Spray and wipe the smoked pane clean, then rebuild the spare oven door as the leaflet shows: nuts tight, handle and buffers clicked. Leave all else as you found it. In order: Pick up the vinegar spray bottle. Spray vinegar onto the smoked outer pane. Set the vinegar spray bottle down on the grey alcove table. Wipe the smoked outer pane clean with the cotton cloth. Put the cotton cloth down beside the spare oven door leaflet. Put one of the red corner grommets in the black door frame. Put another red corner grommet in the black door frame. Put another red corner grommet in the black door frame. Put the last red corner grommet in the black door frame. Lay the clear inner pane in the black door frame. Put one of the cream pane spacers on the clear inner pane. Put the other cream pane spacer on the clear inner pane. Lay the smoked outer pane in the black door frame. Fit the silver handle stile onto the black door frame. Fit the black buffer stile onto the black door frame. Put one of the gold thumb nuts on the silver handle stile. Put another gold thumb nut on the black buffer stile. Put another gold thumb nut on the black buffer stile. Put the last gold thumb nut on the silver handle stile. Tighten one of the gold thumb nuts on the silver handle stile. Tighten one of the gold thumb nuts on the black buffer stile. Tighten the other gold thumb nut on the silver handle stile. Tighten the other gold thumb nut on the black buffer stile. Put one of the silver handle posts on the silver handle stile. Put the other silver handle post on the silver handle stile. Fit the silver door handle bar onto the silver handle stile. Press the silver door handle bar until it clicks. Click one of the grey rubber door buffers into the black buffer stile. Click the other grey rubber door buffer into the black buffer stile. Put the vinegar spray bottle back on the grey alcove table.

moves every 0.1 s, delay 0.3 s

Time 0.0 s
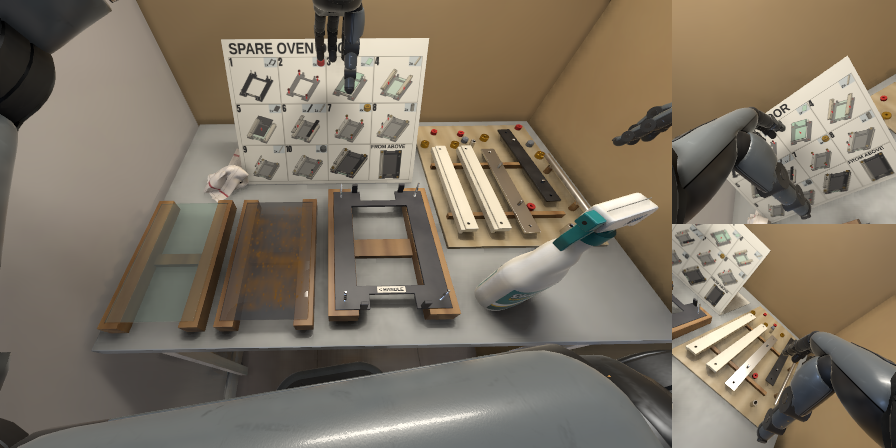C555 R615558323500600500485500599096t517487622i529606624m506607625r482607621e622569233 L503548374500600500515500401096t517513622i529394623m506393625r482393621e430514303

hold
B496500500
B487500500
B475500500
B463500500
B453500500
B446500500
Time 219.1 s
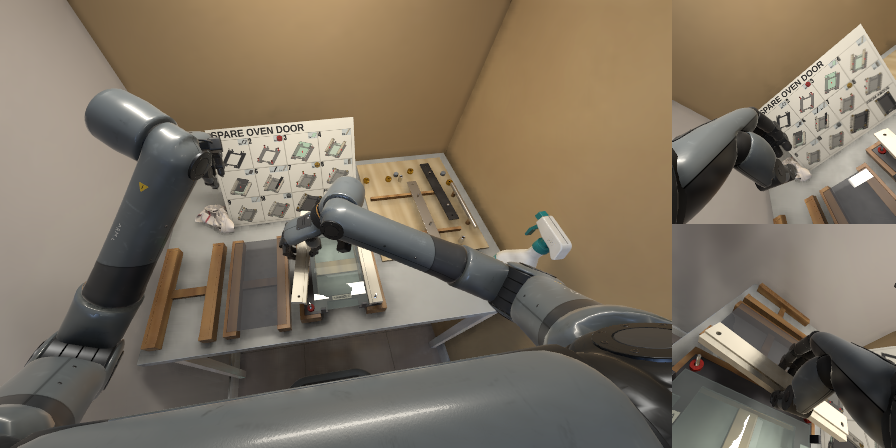C555 R476642330500600500401500490028t517525623i526569625m506570625r485569621e577600293 L435593352500600501515501401020t517471623i525435625m506435625r487460567e407600263

hold
Rt502524493
hold
hold
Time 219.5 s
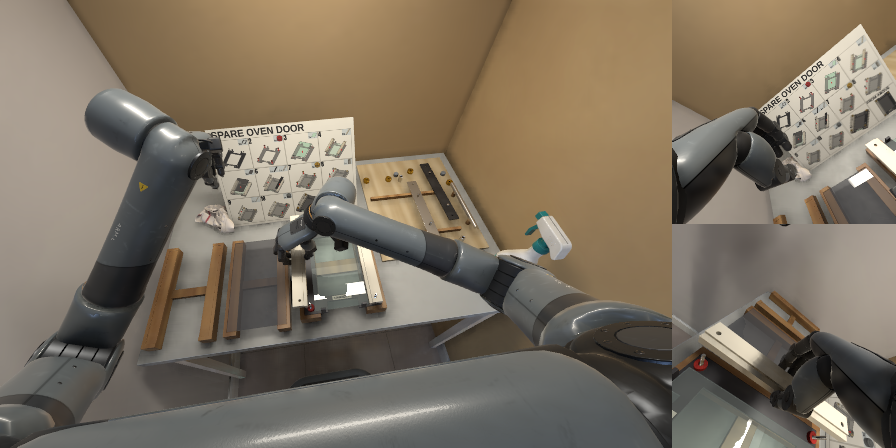C555 R474643329500600499401500484028t517525623i526569625m506570625r485569621e576600294 L434593352500600501515501401020t517471623i525435625m506435625r487460567e406600263

R502500500
R505501500
R505502500
R505502500
R505502501
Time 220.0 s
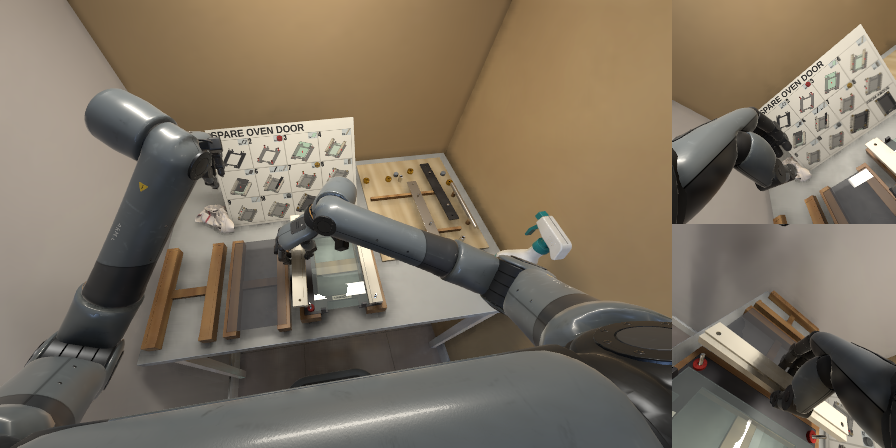C555 R475643329500600499401499484028t516525623i526569625m506570625r485569621e577599293 L435593352500600501515501401020t517471623i525435625m506435625r487460567e406600263

R505501501500499500500
R505502500
R504502500
R503503500
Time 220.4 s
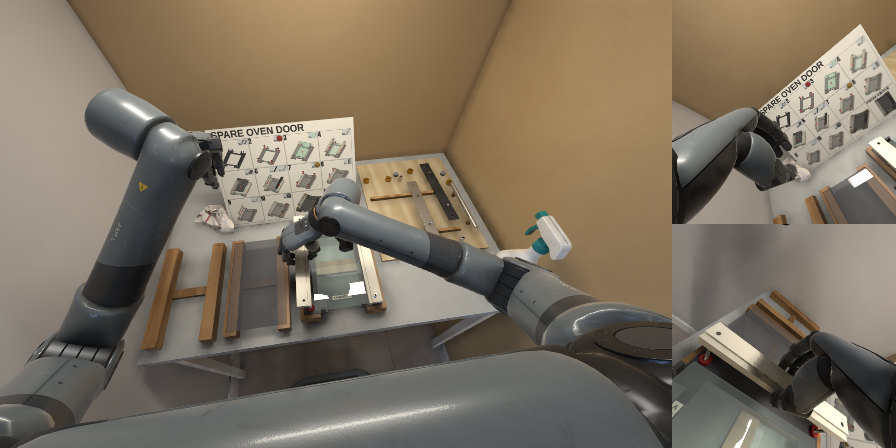C555 R477644330499600499401499484028t516524623i526569625m506569625r485569621e578599293 L434593352500600501515501401020t517471623i525435625m506435625r487460567e406600263

R502503500
R501504500
R500505500
R499505499
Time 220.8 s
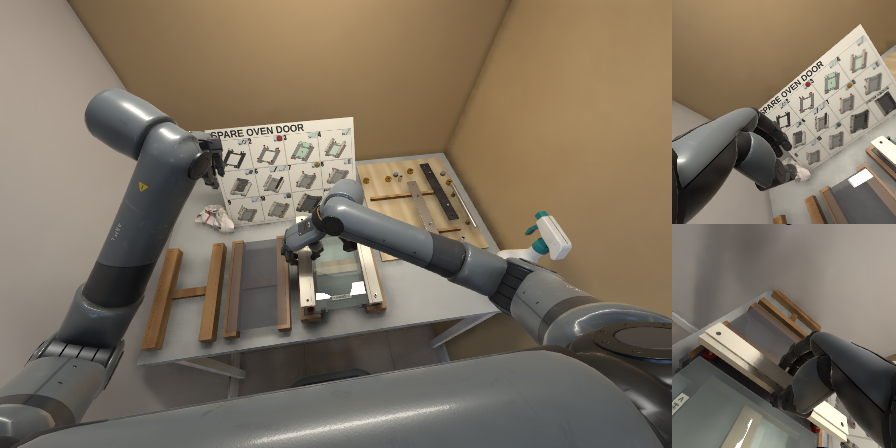C555 R479645330499600499401499483028t516524623i526569625m506569625r485569621e579599292 L434593352500600501515501401020t517471623i525435625m506435625r487460567e406600263

R500504499
R500502500
hold
hold
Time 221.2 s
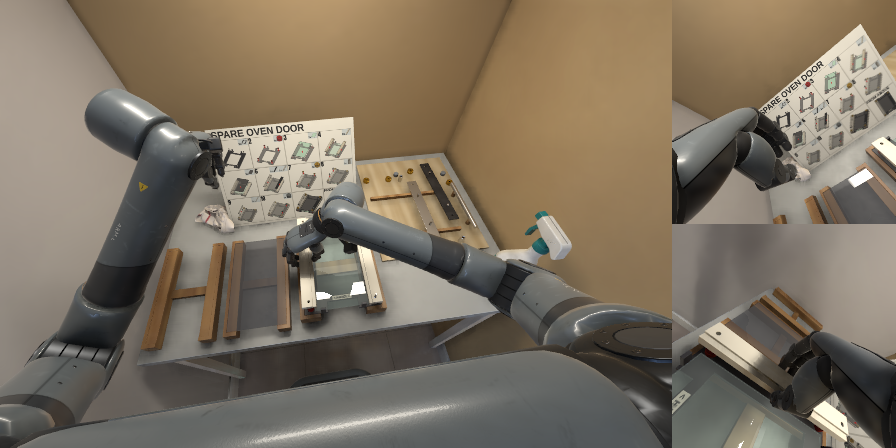C555 R479648330499600499401499483028t516524623i526569625m506569625r485569621e579600291 L434593352500600501515501401020t517471623i525435625m506435625r487460567e406600263

R500505500
R500510500
R500513499
R500514500
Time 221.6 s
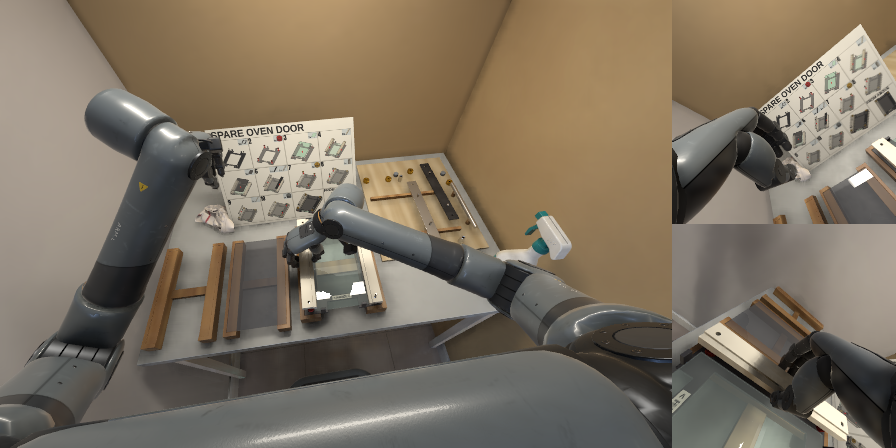C555 R479648330499600499401499483028t516524623i526569625m506569625r485569621e579600291 L434593352500600501515501401020t517471623i525435625m506435625r487460567e406600263

R500512500
R500508500
hold
hold
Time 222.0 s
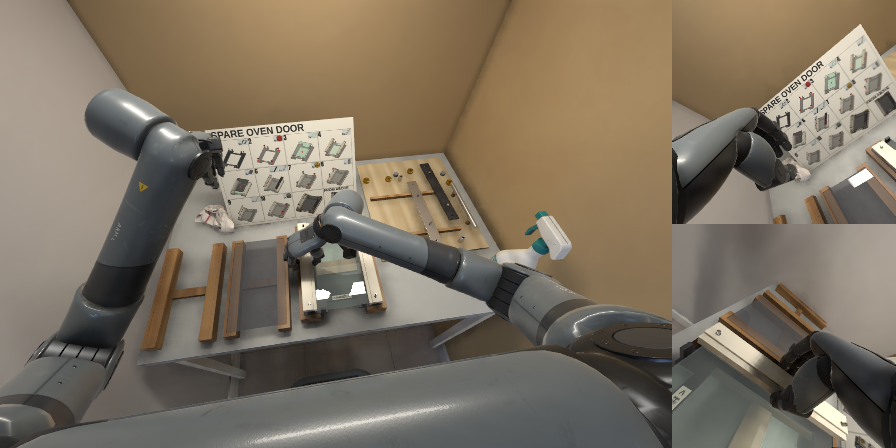C555 R478654330499600499401499483028t516524623i526569625m506569625r485569621e578601290 L434593352500600501515501401020t517471623i525435625m506435625r487460567e406600263

hold
R500501500t502519495i499489497m500495498r500497499
Rt501506499i500496499m500498499r500499500
Rt500499500i500501500m500501500r500501500
Rt500499500i500501500m500501500r500502500
Rt500499500i500502500m500502500r500502500
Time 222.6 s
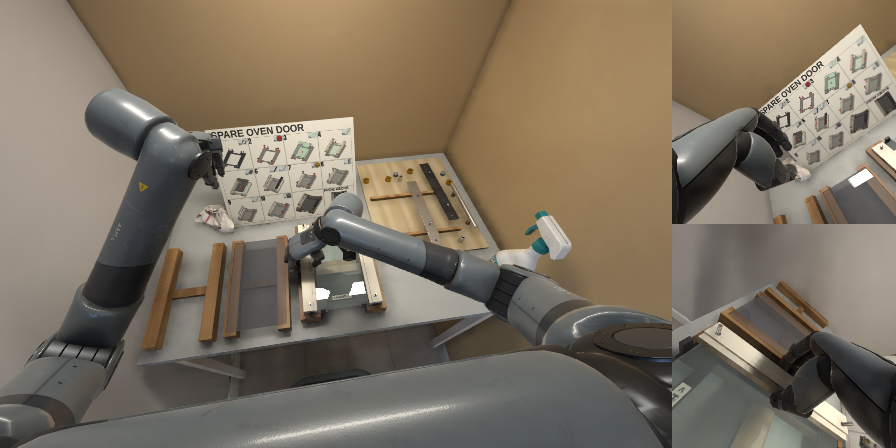C555 R478655330499600499401499483030t516523624i526570624m506570625r485569621e578601290 L434593352500600501515501401020t517471623i525435625m506435625r487460567e406600264

Rt500498500i500502500m500503500r500503500
Rt500494500i501506500m500506500r500505500
Rt500493500r500505500
Rt501493500i500503500
Ri500501500m500501500
hold
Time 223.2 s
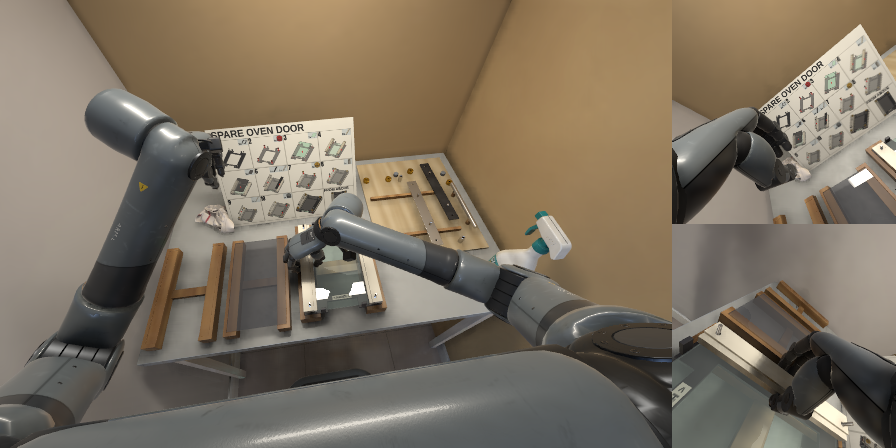C555 R478656330499600499401499483041t516518624i526576625m506576625r485575621e577601290 L434593352500600501515501401020t517471623i525435625m506435625r487460567e406600263

hold
R500498500t500499500
R500489500t500501500
R501476500t500502500
R502459500t500503500
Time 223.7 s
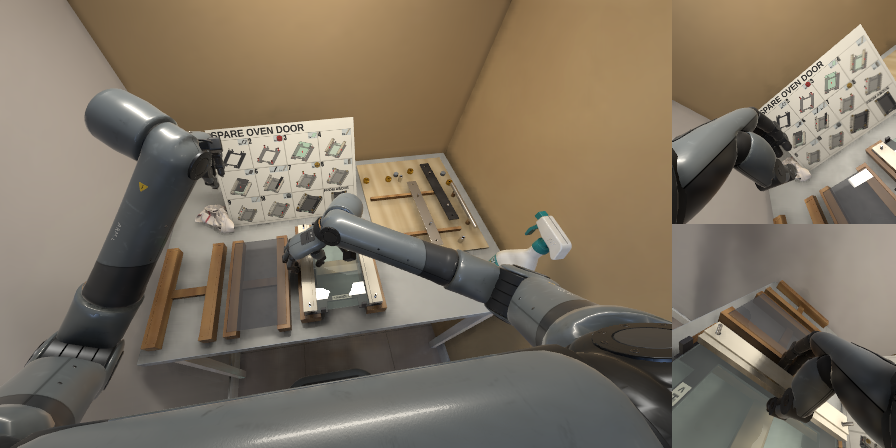C555 R478656330500600499401499483046t517514623i526576625m506577625r485576621e578601290 L434593352500600501515501401020t517471623i525435625m506435625r487460567e406600263

R506447501500502499500
R522448504500508499500
R539454507500514500500
R548456508499516500500
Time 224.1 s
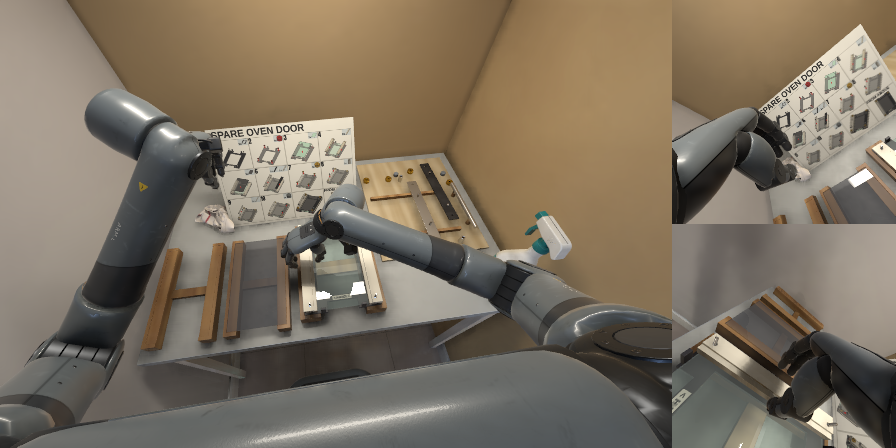C555 R479642330499600500401499484044t517516624i526576625m506577625r485576621e581598293 L434593352500600501515501401020t517471623i525435625m506435625r487460567e406600263

R550457508499517500500e535486482
R550462508499518499500e533486478
R551469509499518499500
R555481510500519499500
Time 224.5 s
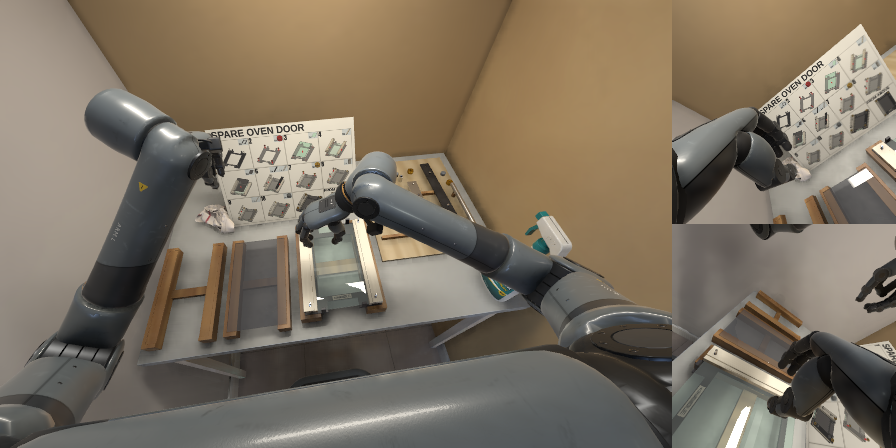C555 R496621333499600500400499504043t517517624i526576625m506577625r485576621e596592287 L434593352501600501515501401020t517471623i525435625m506435625r487460567e406600263

R559493510500521499500
R561502510499521500500
R558507510499520500500e518494460
R546508508500516499500
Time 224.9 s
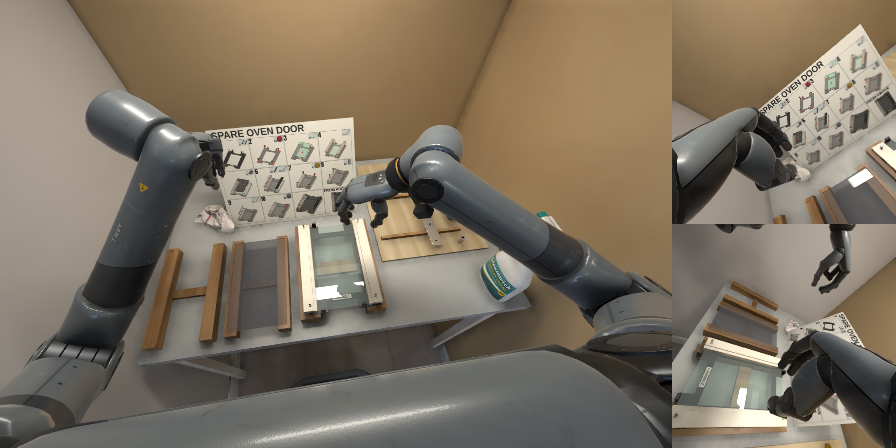C555 R519611337500600500405500533043t517517624i526576625m506577625r485576621e610585273 L435593352501600501515501401020t517471623i525435625m506435625r487460567e407600263

R531506506500511499500
R515503504500506499500
hold
R501500500
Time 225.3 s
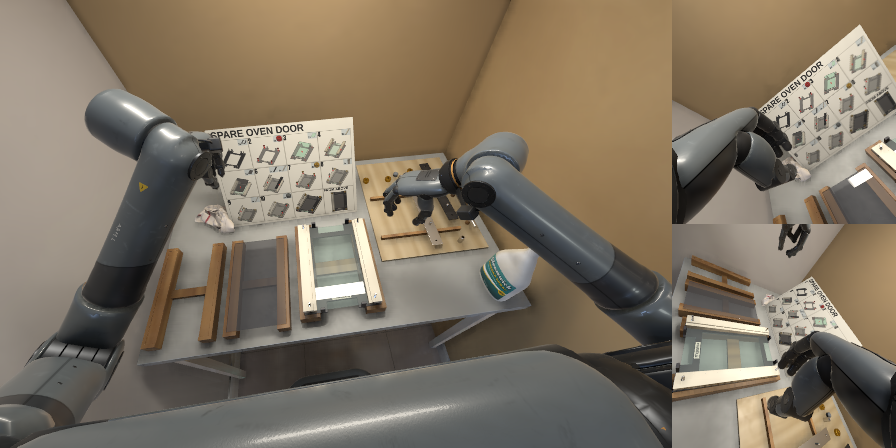C555 R541613341499600499418500557043t517517624i526576625m506577625r485576621e615583260 L434593352500600501515501401020t517471623i525435625m506435625r487460567e406600264

hold
hold
R500500500 B493500500
B480500500
B467500500
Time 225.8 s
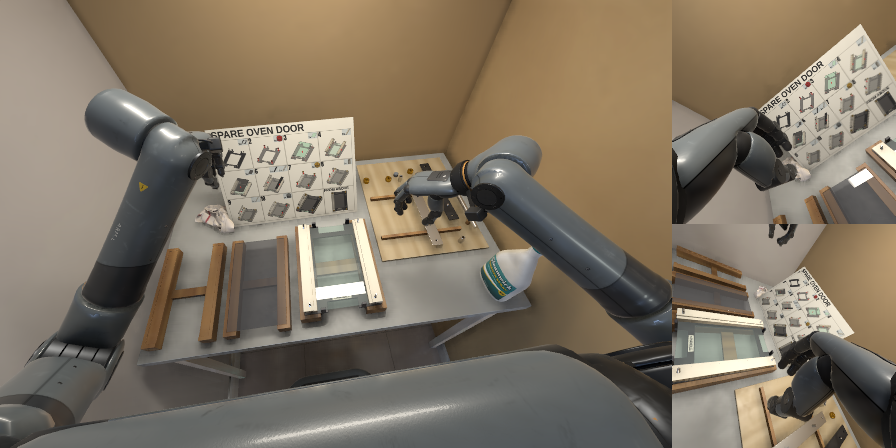C555 R544613342500600499420500559043t517517624i526576625m506577625r485576621e616583259 L434593352500600501515501401020t517471623i525435625m506435625r487460567e406600263

B456500500
B447500499
B441500499
B439500500
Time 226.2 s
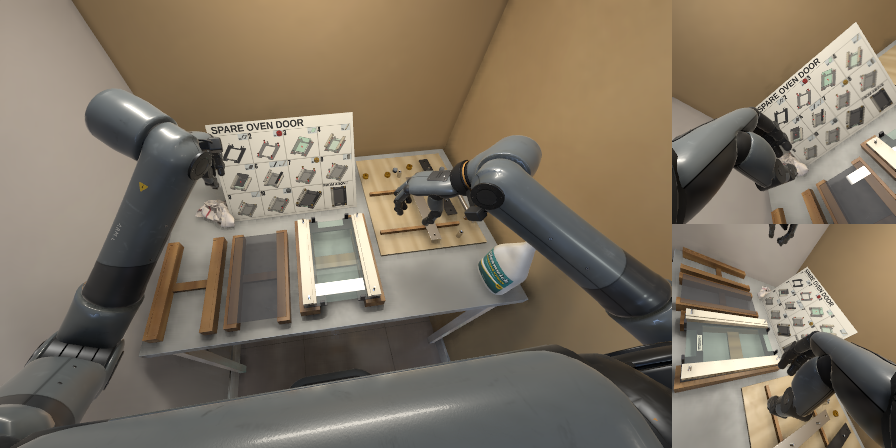C555 R544613341500600499419501559043t517517624i526576625m506577625r485576621e617583255 L435594352501600500515500401020t517471623i525435625m506435625r487460567e407600259

B440500500
B445500500
B453500500
B463500500
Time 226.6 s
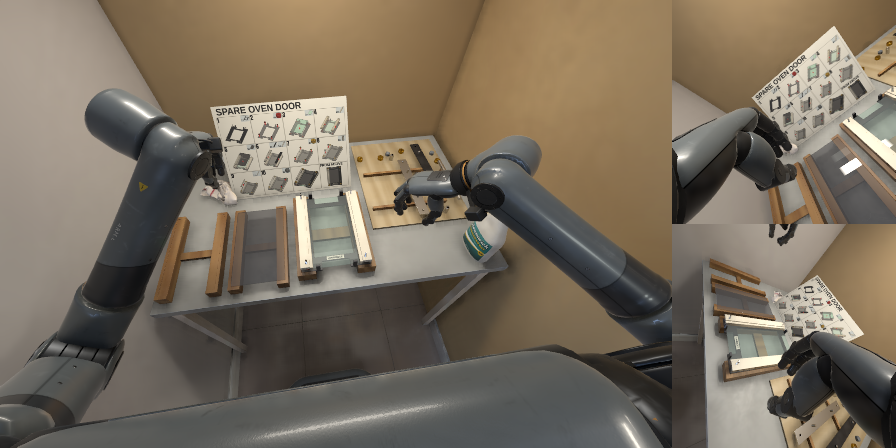C555 R544613342500600499420500559043t517517624i526576625m506577625r485576621e616583256 L434593352500600501515501401020t517471623i525435625m506435625r487460567e407600260

B474500500
B488500500
hold
hold
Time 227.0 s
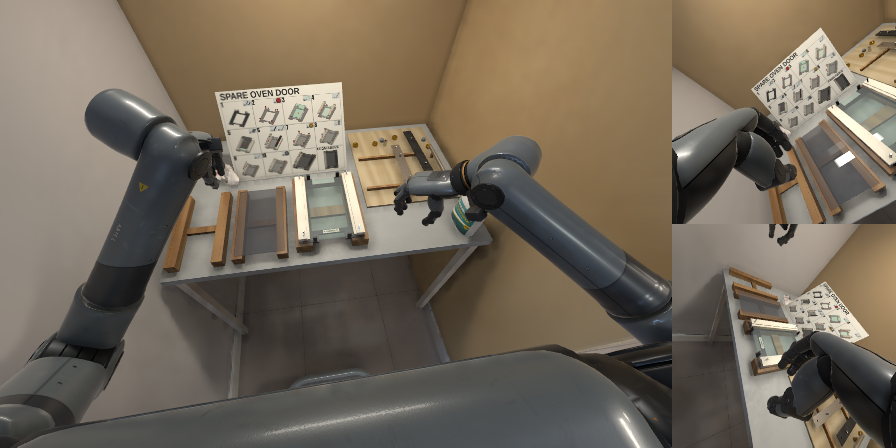C555 R544613342500600500420500559043t517517624i526576625m506577625r485576621e616583259 L434593353500600501515501401020t517471623i525435625m506435625r487460567e406600264

R500502502 L500503502 B500500500
R500506499e500506500 L500505499e500506500
R500512497e500514500 L500512497e500514500
R500520499e500520500 L500520499e500520499
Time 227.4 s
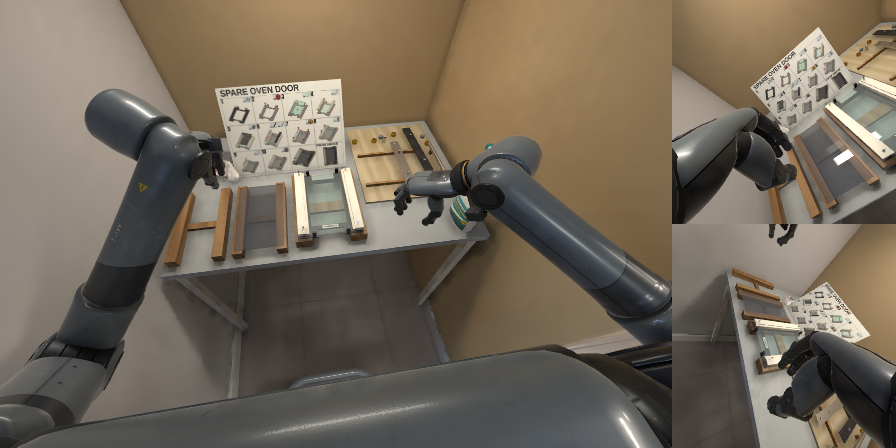C555 R544613342500600499420500559043t517517624i526576625m506577625r485576621e616583258 L435593352500600501515501401020t517471623i525435625m506435625r487460567e407600262

R500526501e500522498 L500526501e500522497
R500526502e500522499 L500525502e500522498
R500522500e500521500 L500522500e500521499
R500519499e500520500 L500519499e500520500
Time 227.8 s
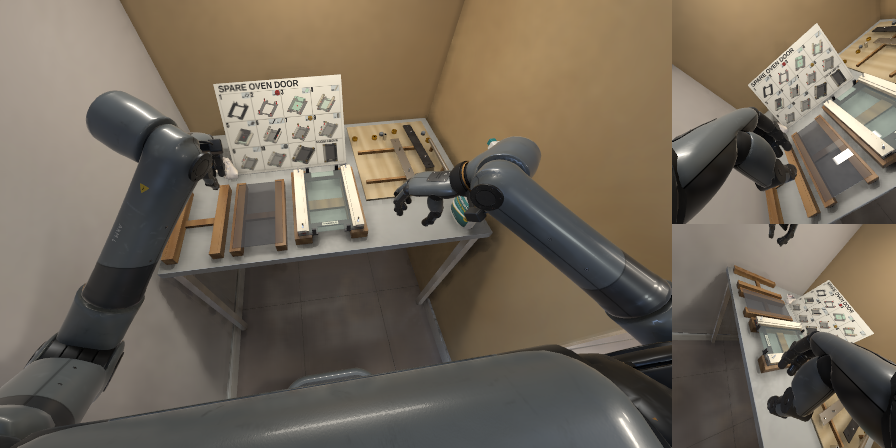C555 R544614342500600499420500559043t517517624i526576625m506577625r485576621e616585259 L434594352500600501515501401020t517471623i525435625m506435625r487460567e406602263

R500518499e500520500 L500518499e500520500
R500519500e500520500 L500519500e500520500
R499519500e500520500 L500519500e500520500
R500517500e501519501 L500516500e500519502
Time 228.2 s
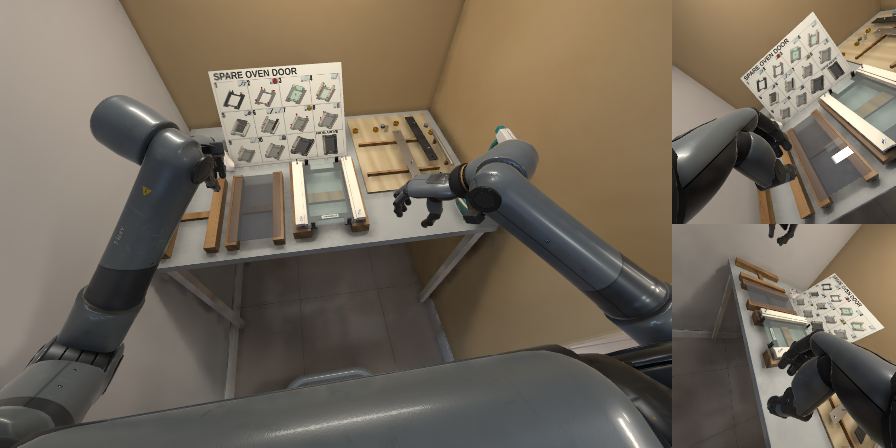C555 R544615342500600499420500559043t517517624i526576625m506577625r485576621e616585259 L434595352500600501515501401020t517471623i525435625m506435625r487460567e406602262

R500510500e501515502 L500510500e500515504
hold
hold
hold
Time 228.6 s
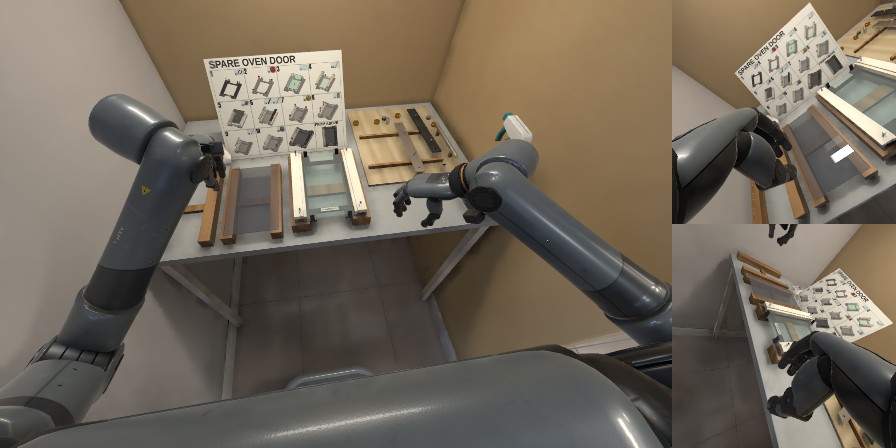C555 R544614342500600499420500559043t517517624i526576625m506577625r485576621e616584259 L434594352500600501515501401020t517471623i525435625m506435625r487460567e406601263

hold
hold
L490502503504495500500t500503500i500497500m500497500
L477504507509489501500
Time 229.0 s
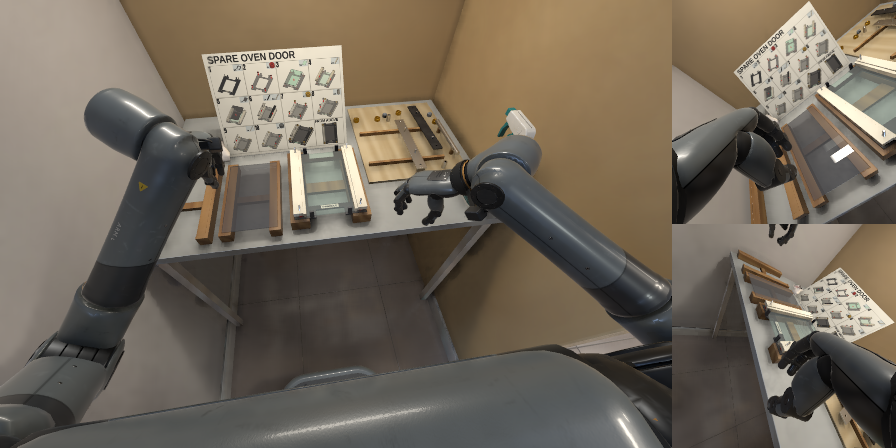C555 R544613342500600499419500559043t517517624i526576625m506577625r485576621e616583259 L434593352500600501515501401020t517471623i525435625m506435625r487460567e406600263

L462507511514482501500
L450509514520476501500
L445508513525474503500
L447506508528476505500
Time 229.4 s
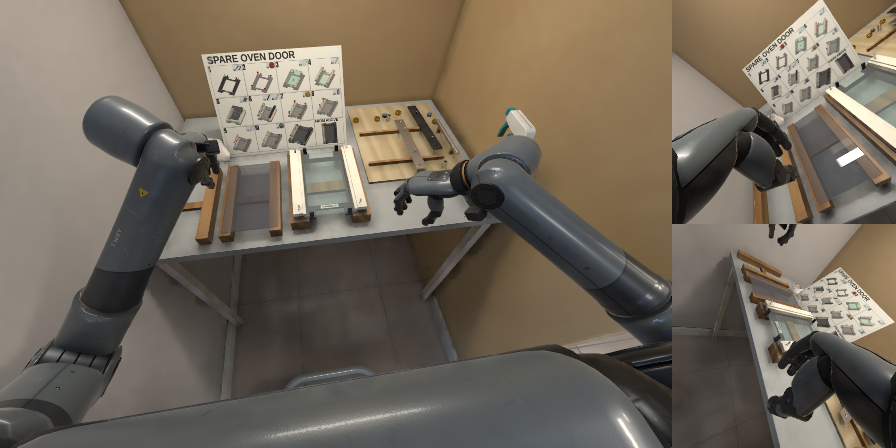C555 R544613342500600499420500559043t517517624i526576625m506577625r485576621e616583259 L428594355499599510526510404025t517474624i525432625m506432625r487460567e405602258

L457502497532481510500
L473501485535488514500e512514443
L505507475531499516500e515510437
L534515471523509517500e517504439
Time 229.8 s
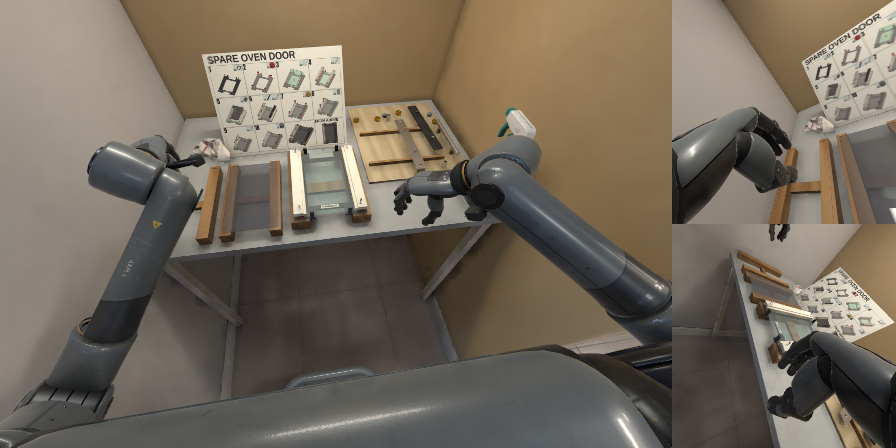C555 R544613342500600499420500559043t517517624i526576625m506577625r485576621e616583259 L404596360484589544556544430026t516474624i525432625m506432625r487460567e408608241

L548525471513514514500e513497447
L551533473505516510500e505492458
L548536474501515507500e497489467
L546538475498514505500e493488476
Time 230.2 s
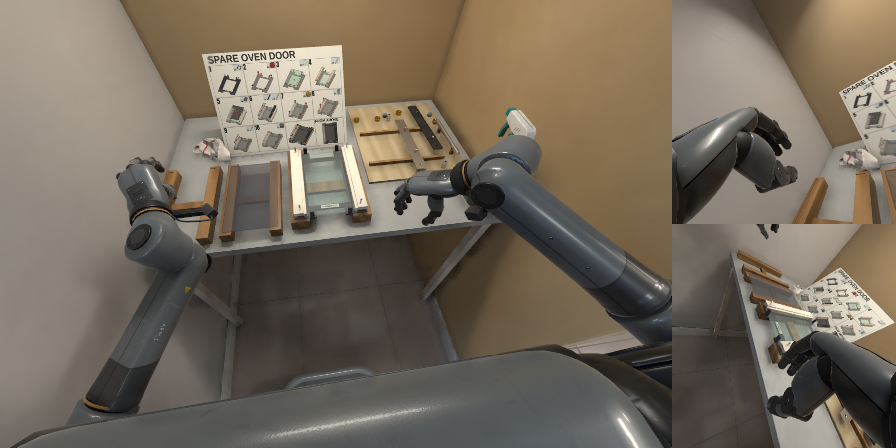C555 R544613342500600499419500559043t517517624i526576625m506577625r485576621e616583259 L408599350468559574540579454026t516474624i525432625m506432625r487460567e414610216

L545539476497514504500
L544539478497514504500
L535540489497511503500
L523540501497508502500
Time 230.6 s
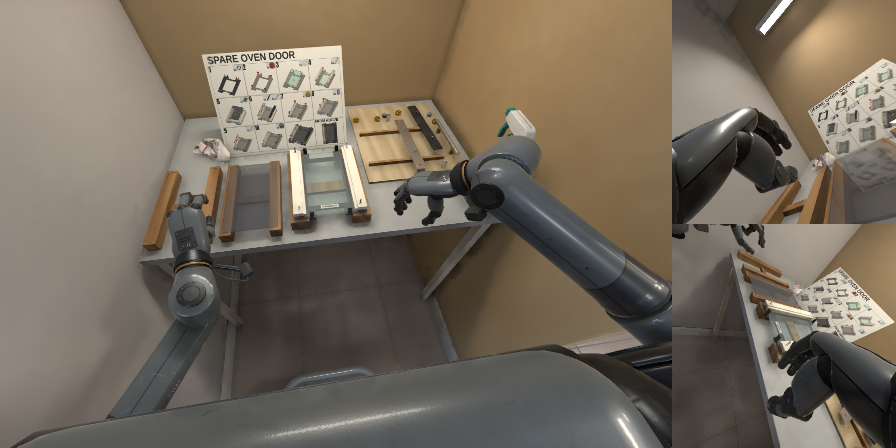C555 R544613342500600499420500559043t517517624i526576625m506577625r485576621e616583259 L430615340479556580521583448026t516474624i525432625m506432625r487460567e412605205

L511533510
L503524512
L500513508500501500500
hold
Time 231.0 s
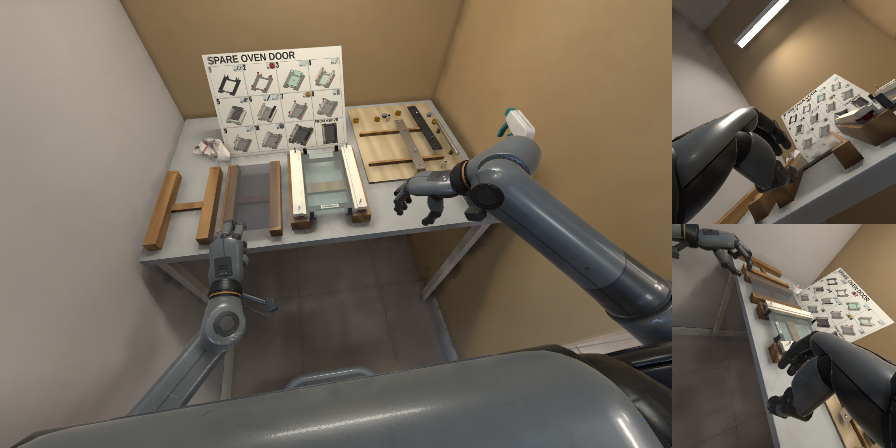C555 R544613342500600499420500559043t517517624i526576625m506577625r485576621e616583259 L443632337487558580509581442026t517474624i525432625m506432625r487460567e409606209

hold
hold
L499500508
L498500516
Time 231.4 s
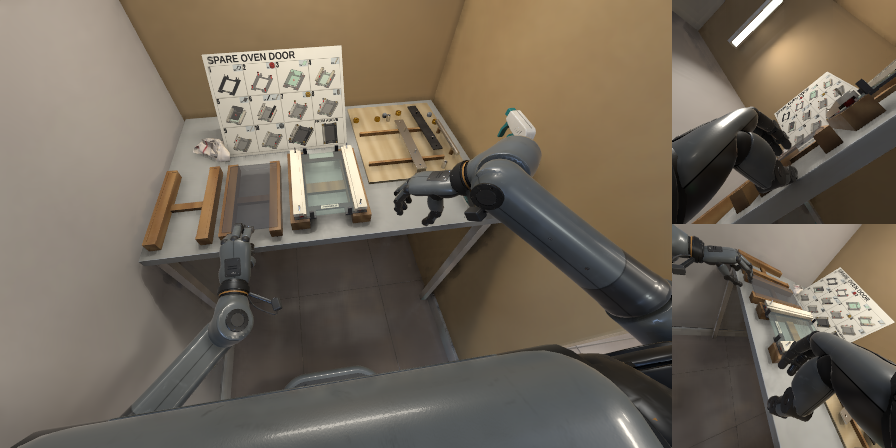C555 R544613342500600499420500559043t517517624i526576625m506577625r485576621e616583259 L443637339488558581508581443026t516474624i525432625m506432625r487460567e409606212

R500500500 L498500518
L498500517
L497499516
L498499514
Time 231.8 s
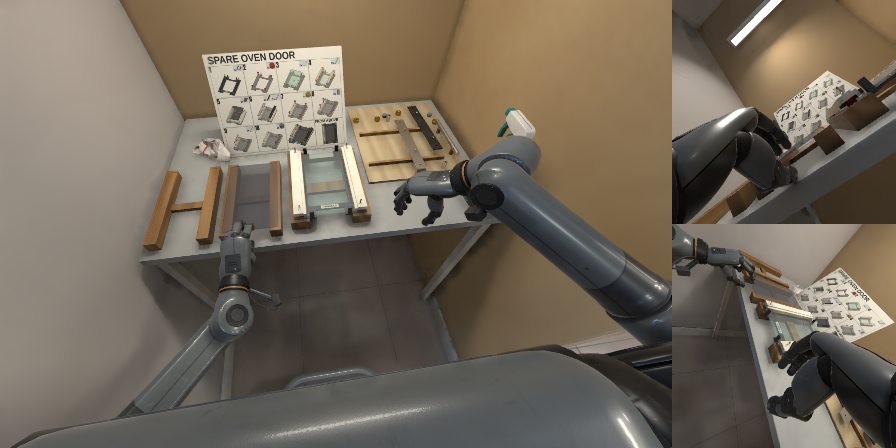C555 R544613342500600499420500559043t517517624i526576625m506577625r485576621e616583259 L442637344488558580508581442026t517474624i525432625m506432625r487460567e410608216

L499500508
hold
L500500500
hold
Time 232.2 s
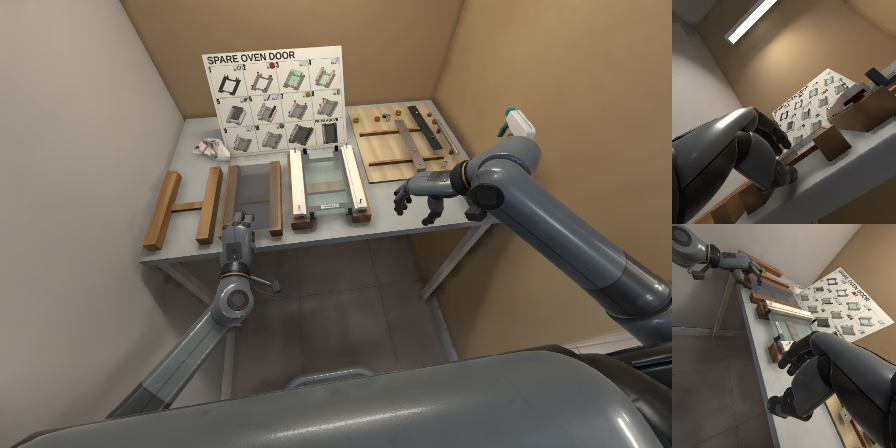C555 R544613342500600499420500559043t517517624i526576625m506577625r485576621e616583259 L442637350488558580509581442026t517474624i525432625m506432625r487460567e410609220

hold
Lt500496500i500504500m500504500
Lt500494500i499506500m500506500
Lm500506500
Lt500495500i499506500m500506500
